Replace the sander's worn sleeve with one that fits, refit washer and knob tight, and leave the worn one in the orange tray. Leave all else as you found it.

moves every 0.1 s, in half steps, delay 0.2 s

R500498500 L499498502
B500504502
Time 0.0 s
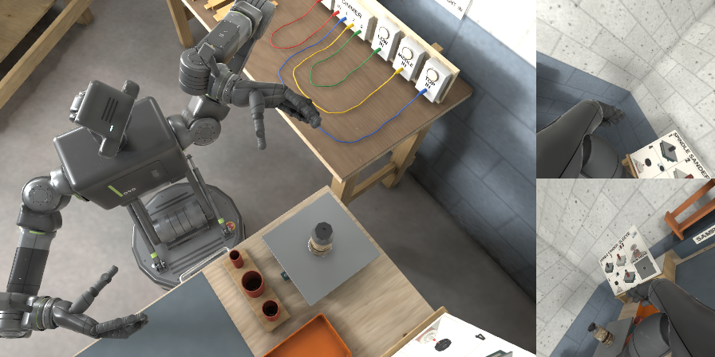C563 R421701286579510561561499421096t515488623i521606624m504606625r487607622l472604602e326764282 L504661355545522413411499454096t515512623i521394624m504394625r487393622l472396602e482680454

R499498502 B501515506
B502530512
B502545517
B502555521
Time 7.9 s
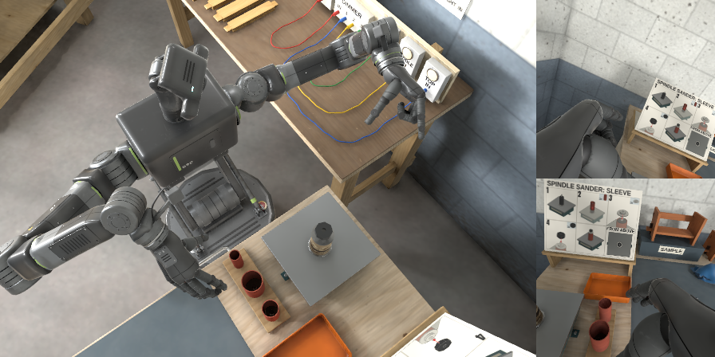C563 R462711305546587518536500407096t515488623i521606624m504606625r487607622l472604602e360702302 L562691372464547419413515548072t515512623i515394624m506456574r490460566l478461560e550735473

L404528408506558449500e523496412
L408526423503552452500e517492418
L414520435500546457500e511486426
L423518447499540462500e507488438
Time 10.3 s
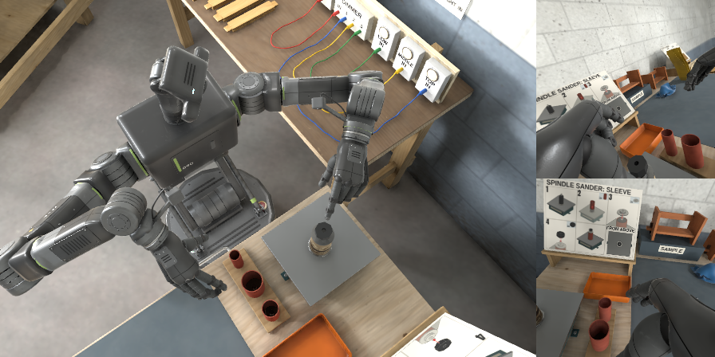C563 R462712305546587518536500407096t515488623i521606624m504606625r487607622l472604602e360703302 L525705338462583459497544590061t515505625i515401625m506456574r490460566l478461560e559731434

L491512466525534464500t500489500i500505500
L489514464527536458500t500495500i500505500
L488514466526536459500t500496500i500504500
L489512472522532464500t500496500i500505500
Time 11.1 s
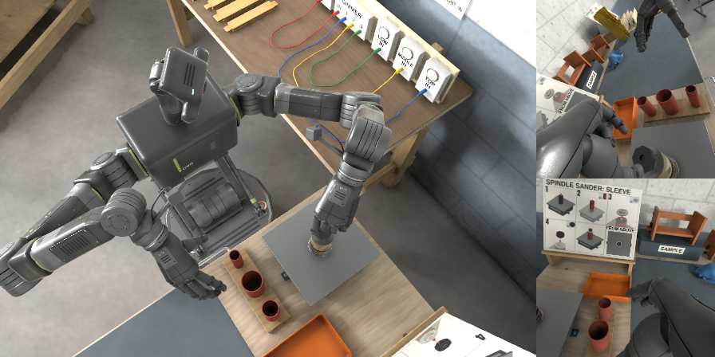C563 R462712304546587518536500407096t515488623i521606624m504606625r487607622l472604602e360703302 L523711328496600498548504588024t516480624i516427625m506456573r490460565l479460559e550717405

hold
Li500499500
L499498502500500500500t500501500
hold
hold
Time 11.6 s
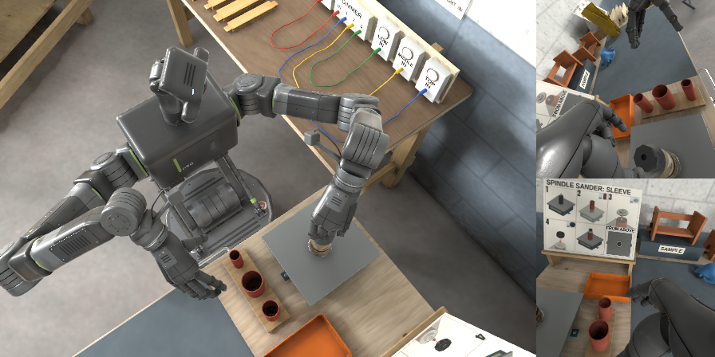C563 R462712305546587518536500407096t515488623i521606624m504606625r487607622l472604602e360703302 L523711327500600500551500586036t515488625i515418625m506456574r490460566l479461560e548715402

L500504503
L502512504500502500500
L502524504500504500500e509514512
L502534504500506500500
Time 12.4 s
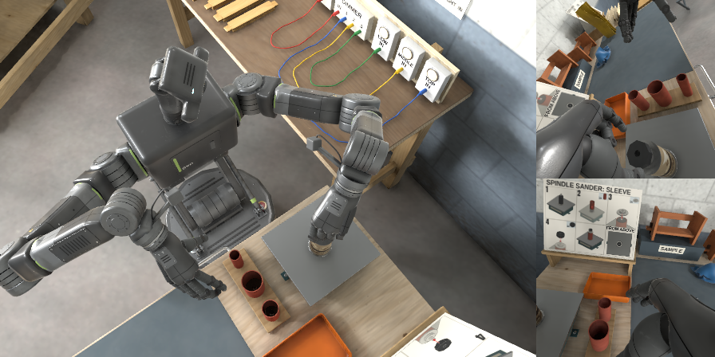C563 R462712305546587518536500407096t515488623i521606624m504606625r487607622l472604602e360703302 L524719327500600500554500584037t515489625i515418625m506456574r490460566l479461560e550719404

L499516502
L499510502
hold
hold
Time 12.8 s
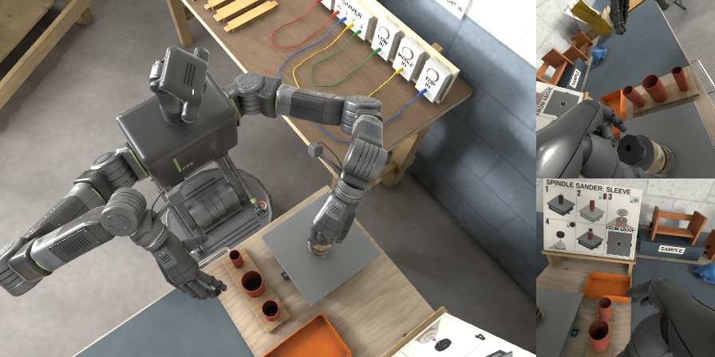C563 R462712305546587518536500407096t515488623i521606624m504606625r487607622l472604602e360703302 L524725327500600500556500583037t515489625i515418625m506456574r490460566l479461560e552723405

hold
L500498503500496500500t500498500i500503500
L500498503500492500500t500492500i500509500
Lt500489500i500512500
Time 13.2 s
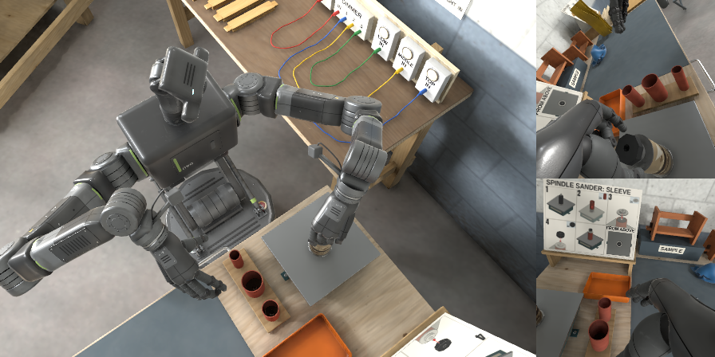C563 R462712305546587518536500407096t515488623i521606624m504606625r487607622l472604602e360703302 L524726327500600500555500583037t515489625i515418625m506456574r490460566l479461560e552723405

L499496502498492499500t500489500i500512500
L499498502498466499500t500489500i500511500
L499498502500434500500t500494498i501507498
L498498503500408500500t502476493i503523492m500500497r500499498l500500498
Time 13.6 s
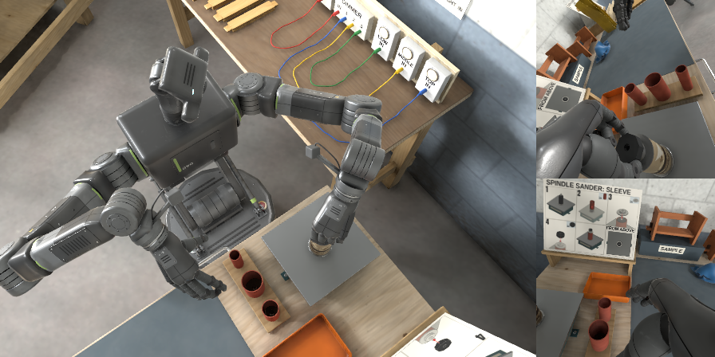C563 R462712304546587518536500407096t515488623i521606624m504606625r487607622l472604602e360703302 L524726327500600500550500587022t515479625i515428626m506456574r490460566l479461560e552723406

L499498502500392500500t505462484i506538483r500500497e498462519
L498498503500386500500t506458482i507542480m500500497r500500497l500500497
L498496503498392499500t506457480i507544478m500500497r500500497
L499496502498430499500t506458481m500500497r500500497l501499498
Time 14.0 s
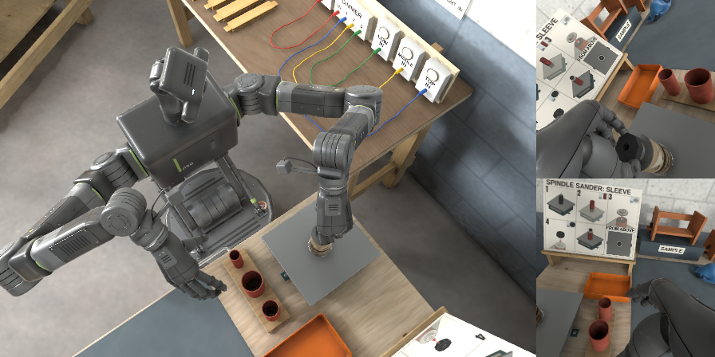C563 R462712305546587518536500407096t515488623i521606624m504606625r487607622l472604602e360703302 L524726327500600501487499599019t514476624i516429625m506456572r490460564l479460558e553719410

L499496502498470499500i507545478m500500497r500500497l501499498
Lt507459481m500500497r500500497l500499498
hold
Lm500500497r500499497l500500498
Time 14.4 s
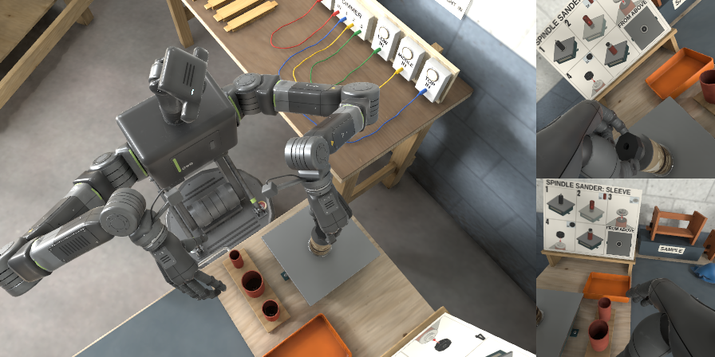C563 R462712304546587518536500407096t515488623i521606624m504606625r487607622l472604602e360703302 L524726327500600499448501585018t514475624i515429625m506456568r490460560l479460555e550713408

hold
Lm500500497l500499498
L500496503
Lm500499498r499499499l500499499
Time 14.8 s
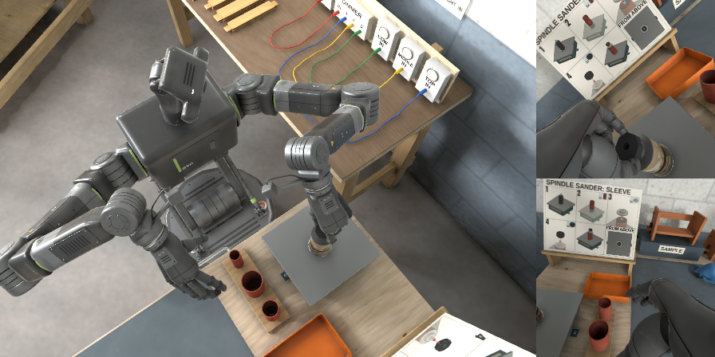C563 R462712304546587518536500407096t515488623i521606624m504606625r487607622l472604602e360703302 L524726327500600500448500585018t515475624i515429625m506456564r491459557l479459552e550712408

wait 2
L500496503500504500500t503477494i504525493
L500496503500514500500t499500500i500501500m500501500
L499496504502546501500t500501500i500499500r501500500
L498498503502578501500t499501500i500498500
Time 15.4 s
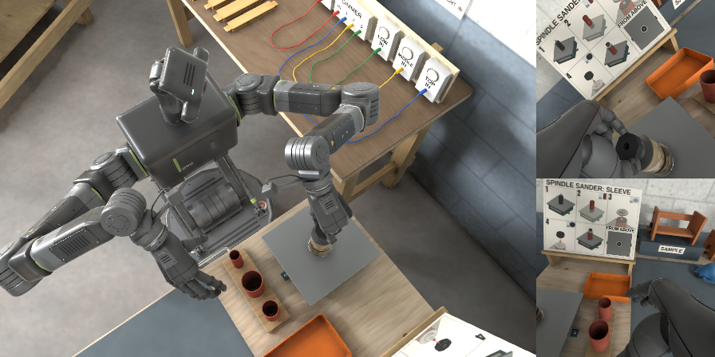C563 R462712304546587518536500407096t515488623i521606624m504606625r487607622l472604602e360703302 L524726327500600500450500586019t516476624i515429625m506455562r490458556l478458551e550713408

L500498503500598500500t499501500i500499500e517538520
L500498503499602502500t499502500i500499500
L499498502499602502500t499510499i500493499m500500505r499500503l500502502
L499500502499596502500t499516499i501486499m500500508r499501503l500501503
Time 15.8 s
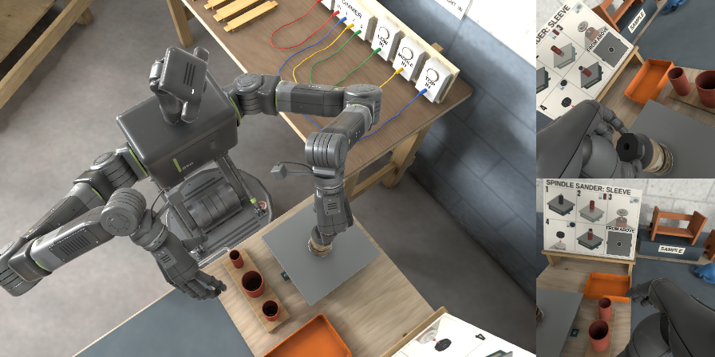C563 R462712305546587518536500407096t515488623i521606624m504606625r487607622l472604602e360703302 L524725327500600501501499600023t516479625i514425626m506456562r491458556l478458551e553719411

L499500502498564499500t500512500i501489500m500500508r500501507l501502506
L499498502t500504500i500497500m500500506
Li500503500m500500504l500500503
L499498502500500500500t500498500r500500502l500500502
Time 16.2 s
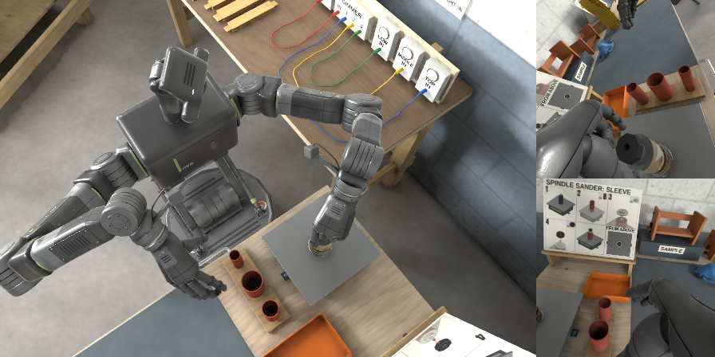C563 R462712304546587518536500407096t515488623i521606624m504606625r487607622l472604602e360703302 L524726327500600500551500586043t515492624i515413625m506457570r490459560l478460555e552723407

L499498502r499500502
Lm500500501
Lr500500501
L499498502500498500500t500497500i500504500
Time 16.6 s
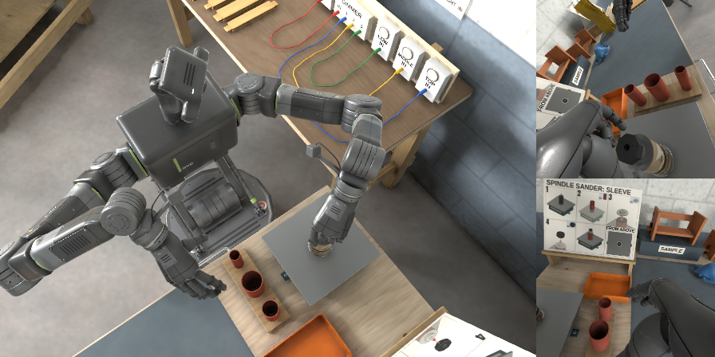C563 R462712305546587518536500407096t515488623i521606624m504606625r487607622l472604602e360703302 L524725327500600500553500585040t515491624i515415625m506457574r490460565l479460559e552723406

L500498503500490500500t500492500i500509500
L500498503500484500500t500488500i500513500
L500498503500488500500t500489500i500512500
Lt500491500i500511500
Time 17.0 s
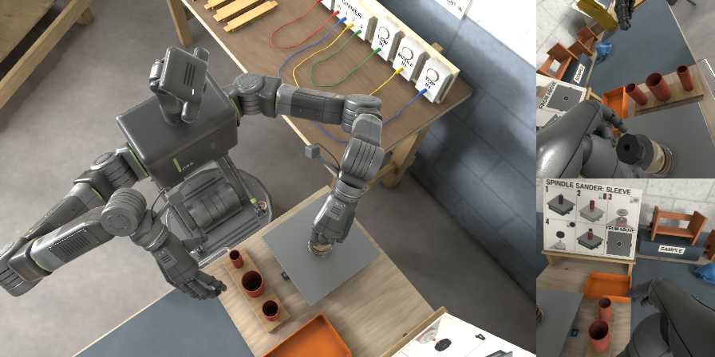C563 R462712305546587518536500407096t515488623i521606624m504606625r487607622l472604602e360703302 L524725327500600500548500588029t515484624i515424625m506457574r490460566l479461559e553723407

L499498502t500491500i500499500
L499498502500494500500t501495499i501508498
L500498503500466500500t502478493i504525492m500500497r500500498l500500498
L499498502500434500500t504463485i506540483r500500497e505480524
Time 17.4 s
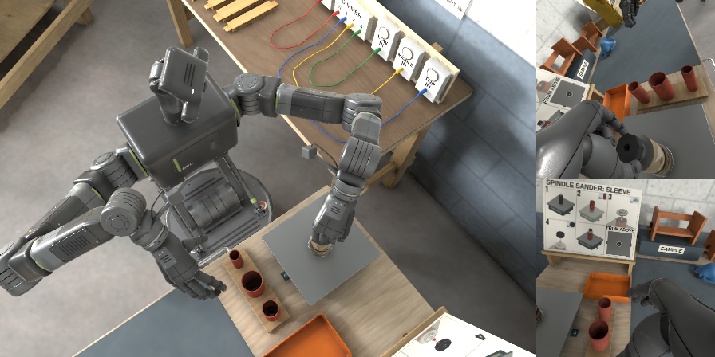C563 R462712305546587518536500407096t515488623i521606624m504606625r487607622l472604602e360703302 L524725327500600500546500589021t515478625i515427626m506457574r490460566l479461559e553723407

L498498503498406499500t505459482i507542480m500500497l501500497
L498498503498394499500t506458481i507543479m500500497r500500497
L498498503500386500500i506543479m500500497r500500497l501499498
L499498502500392500500t507459482m500500497r500500497l500500498
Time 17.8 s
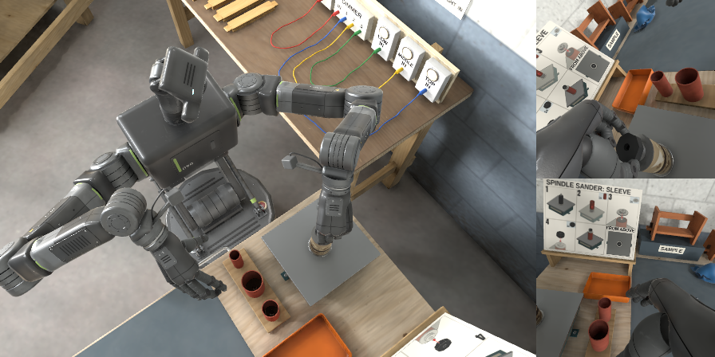C563 R462712305546587518536500407096t515488623i521606624m504606625r487607622l472604602e360703302 L524726327500600500499500600018t513476624i516429625m506457571r490460563l479460556e553719411

L499496502500428500500t506460482i508545478m500500497r500500497l500500498e478462476
L499498502500470500500
L500498503m500500497r500499497l500499498
hold
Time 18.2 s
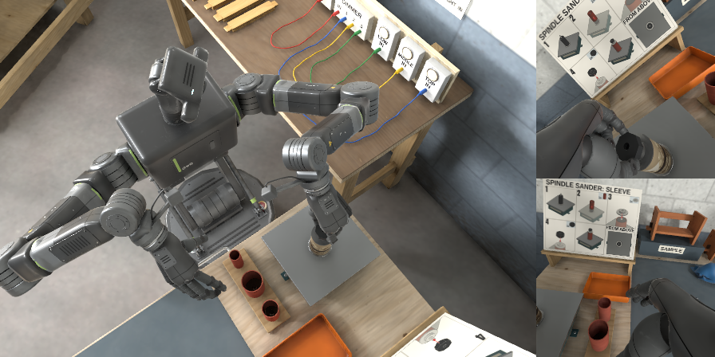C563 R462712304546587518536500407096t515488623i521606624m504606625r487607622l472604602e360703302 L524725327500600500441500581018t514475624i515429625m506456567r491460559l479460554e549711407

hold
L500498503500506500500t502478494i503525493
L500498503500516500500t499500500i500501500m500500501r500501501l500501501
L499498504500546500500t499501500i500499500
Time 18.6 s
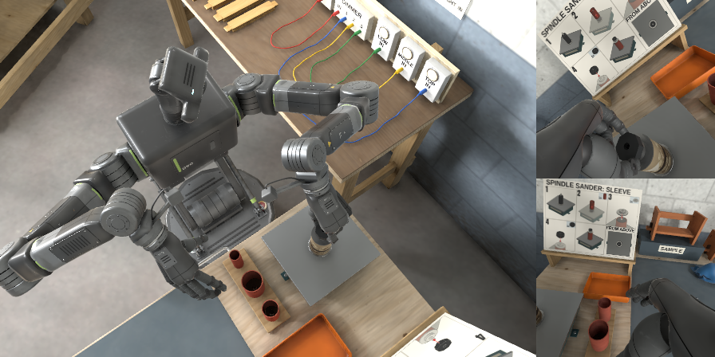C563 R462712304546587518536500407096t515488623i521606624m504606625r487607622l472604602e360703302 L524725327500600500441500581018t515475624i515429625m506456565r491459557l479459552e549711407

L499498504500578500500t500501500i501498500r500500501l500500501
L500498503500596500500t500501500i501499500
L500498503500602500500t500502500i501499500
L499498502500602500500t499511500i500493500m500500504r500500502l500500502
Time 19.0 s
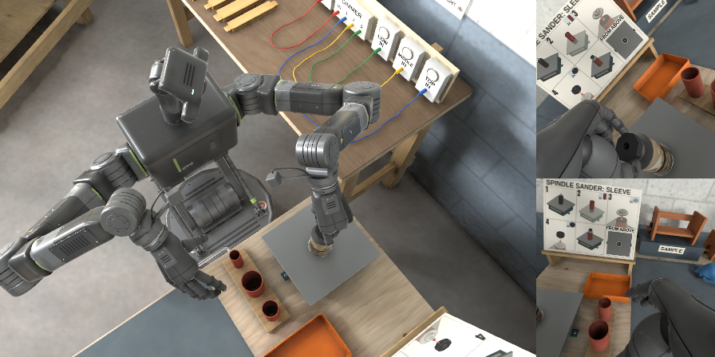C563 R462712305546587518536500407096t515488623i521606624m504606625r487607622l472604602e360703302 L524725327500600500475500597022t515478624i515425625m506456565r491460558l478460553e552714410

L499498502499596502500t499516500i500486500m500500506r500500504l500500503e499526482
L499498502499564502500t500512500i500490500m500500506l500500503
L499498502t501504500i500497500m500500504l500500503
L499498502498506499500t501499500i500503500m500500503r499500502
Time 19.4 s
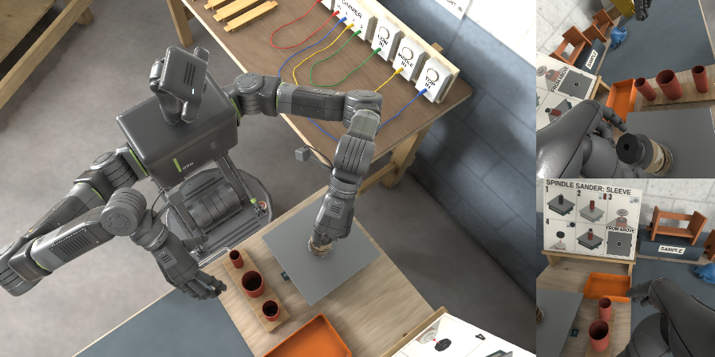C563 R462712305546587518536500407096t515488623i521606624m504606625r487607622l472604602e360703302 L524725327500600500541500591040t514490624i515414626m506457570r491459561l478460555e553722409

Lt500498500
Lr500500502l500500501
Lr500500502
Lr500500502
L500498503500498500500t500498500i500503500l501501501
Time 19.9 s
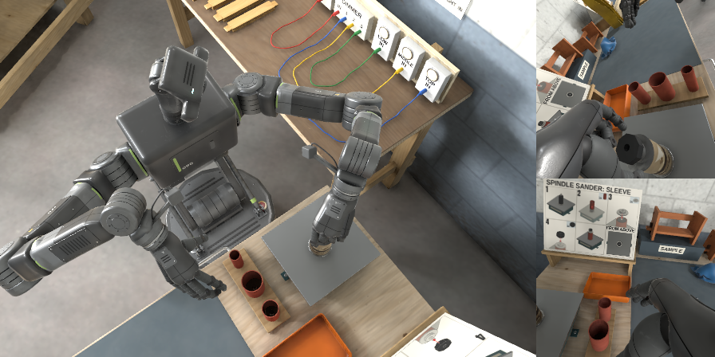C563 R462712305546587518536500407096t515488623i521606624m504606625r487607622l472604602e360703302 L524725327500600500546500589040t515491624i515416625m506457574r490459564l478460558e553722408

L499498504500490500500t500492500i500508500r500500501
L498498503500482500500t500488500i500512500
L499498502500484500500t500489500i500512500
L499498502t500490500i500512500
Lt500491500i500501500
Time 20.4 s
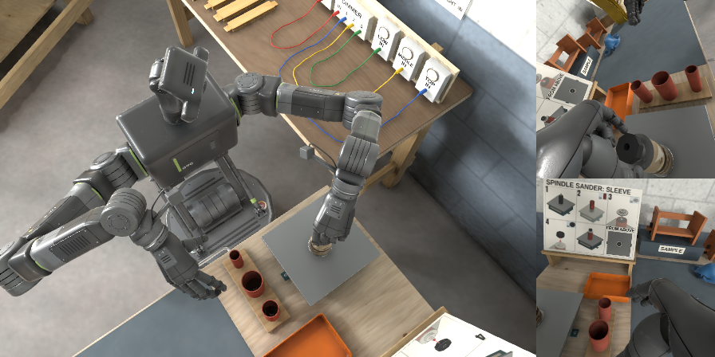C563 R462712305546587518536500407096t515488623i521606624m504606625r487607622l472604602e360703302 L524725327500600500540500592029t515484624i515423626m506457574r490460566l479461559e553722409

L500498503500494500500t501495499i501509498
L500498503500468500500t503478493i504526491m500500498r500500498l500500498
L499498502501434498500t504463485i506541482m500500497r500500497
L498498503501406498500t505458481i507543478m500500497r500500497l501500497
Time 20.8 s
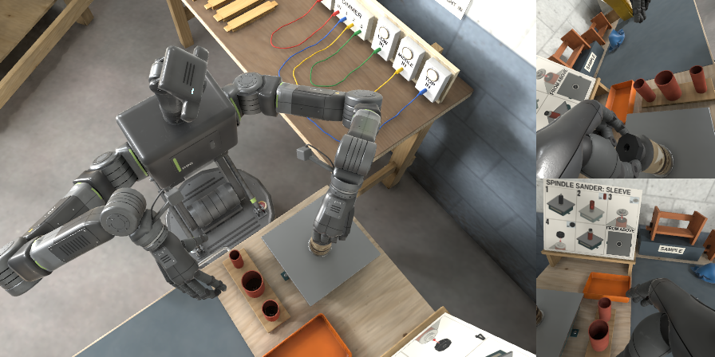C563 R462712305546587518536500407096t515488623i521606624m504606625r487607622l472604602e360703302 L524725327500600500536500593021t515478625i515428626m506457574r490460566l479461559e553722409

L498498503500392500500t506457481i507544478m500500497r500500497e488454499
L498498503500386500500m500500497r500500497l501499498
L500498503500392500500t506459482m500500497r500500497l500500498
L500498503498430499500t505460482i508546477m500500497r500500497l500500498
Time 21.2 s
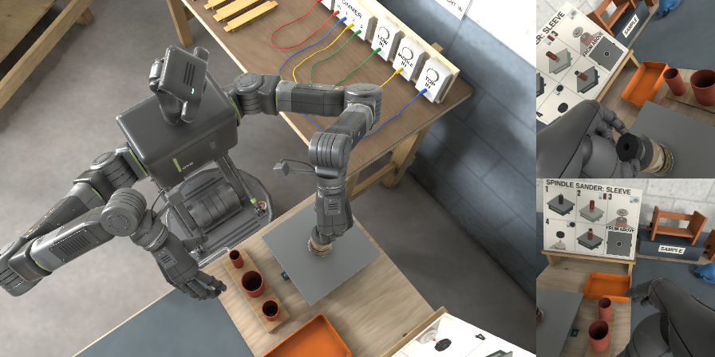C563 R462712305546587518536500407096t515488623i521606624m504606625r487607622l472604602e360703302 L524726327500600500480500598018t514476624i515429625m506457570r490460562l479461556e552716411

L500498503498472499500
Lm500500497r500499497l500499498
hold
hold
